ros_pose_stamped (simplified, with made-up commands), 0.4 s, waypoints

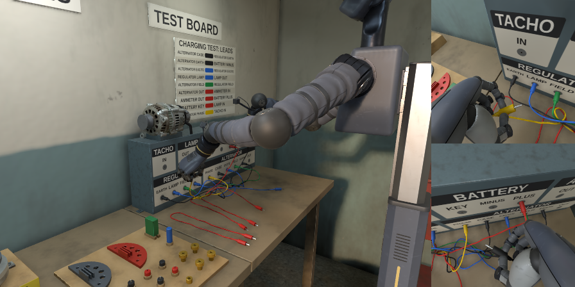R 552 14 209, -15 53 -84, 73 -51 -45, 0, tips 18 37 105, 18 57 108, 7 45 63, -10 43 56, -22 41 51. L 541 369 145, 17 -40 -90, -66 -73 20, 0, tips 18 -35 106, 22 -57 108, 7 -45 62, -10 -43 56, -22 -42 51. Base. Camera -129 1115 496, 59 -78 -21, -80 -60 0
right_pose: {position: {x: 0.5524, y: 0.0140, z: 0.2093}, orientation: {x: -0.868, y: -0.406, z: -0.045, w: 0.283}}
right_gripper: {position: 0.0000}
right_thumb: {thumb_x: 0.0178, thumb_y: 0.0371, thumb_z: 0.1052}
right_index: {index_x: 0.0184, index_y: 0.0573, index_z: 0.1078}
right_middle: {middle_x: 0.0065, middle_y: 0.0447, middle_z: 0.0629}
right_ring: {ring_x: -0.0102, ring_y: 0.0426, ring_z: 0.0559}
right_little: {little_x: -0.0218, little_y: 0.0415, little_z: 0.0507}
left_pose: {position: {x: 0.5406, y: 0.3689, z: 0.1453}, orientation: {x: 0.917, y: -0.331, z: 0.151, w: 0.163}}
left_gripper: {position: 0.0005}
left_thumb: {thumb_x: 0.0183, thumb_y: -0.0355, thumb_z: 0.1060}
left_index: {index_x: 0.0216, index_y: -0.0565, index_z: 0.1081}
left_middle: {middle_x: 0.0066, middle_y: -0.0454, middle_z: 0.0624}
left_ring: {ring_x: -0.0104, ring_y: -0.0432, ring_z: 0.0556}
left_little: {little_x: -0.0219, little_y: -0.0418, little_z: 0.0508}
base: {forward: 0.0000, left: 0.0000, turn_left: 0.000}

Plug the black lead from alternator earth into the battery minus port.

right_pose: {position: {x: 0.5893, y: 0.0198, z: 0.1895}, orientation: {x: -0.933, y: -0.164, z: -0.119, w: 0.299}}
right_gripper: {position: 0.0003}
right_thumb: {thumb_x: 0.0213, thumb_y: 0.0614, thumb_z: 0.0873}
right_index: {index_x: 0.0245, index_y: 0.0327, index_z: 0.0881}
right_ring: {ring_x: -0.0107, ring_y: 0.0421, ring_z: 0.0563}
right_little: {little_x: -0.0214, little_y: 0.0415, little_z: 0.0507}
left_pose: {position: {x: 0.5782, y: 0.3813, z: 0.1501}, orientation: {x: 0.963, y: -0.137, z: 0.180, w: 0.146}}
left_gripper: {position: 0.0000}
left_thumb: {thumb_x: 0.0201, thumb_y: -0.0486, thumb_z: 0.0987}
left_index: {index_x: 0.0208, index_y: -0.0437, index_z: 0.1004}
left_middle: {middle_x: 0.0066, middle_y: -0.0449, middle_z: 0.0628}
left_ring: {ring_x: -0.0102, ring_y: -0.0427, ring_z: 0.0557}
left_little: {little_x: -0.0213, little_y: -0.0411, little_z: 0.0509}
base: {forward: 0.0001, left: 0.0000, turn_left: 0.000}
